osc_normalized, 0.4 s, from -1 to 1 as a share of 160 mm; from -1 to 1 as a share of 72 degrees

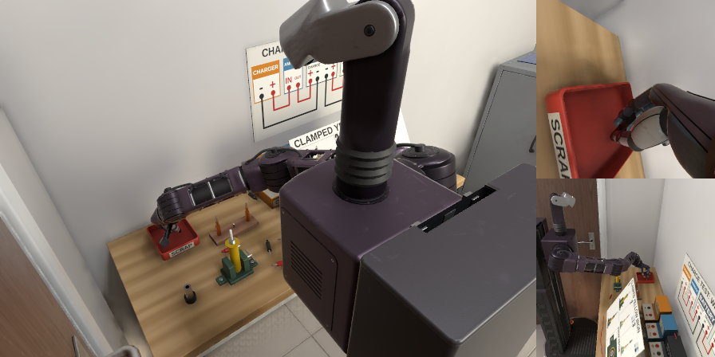R 575 152 34, 23 -36 -90, 84 54 0, 4, tips 12 30 105, 20 46 105, 5 47 105, -8 35 49, -18 34 44. Base. Camera -189 265 697, 71 -40 -58, -52 -85 -6

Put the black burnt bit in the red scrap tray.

[-0.017, 0.035, -0.035, 0.000, 0.000, 0.000, 1.00, 0.000, 0.000, 0.000, -0.001, 0.008, 0.001, 0.000, 0.000, 0.000, 0.000, 0.000, 0.000, 0.000, 0.000, 0.000, 0.000, 0.000, 0.000]
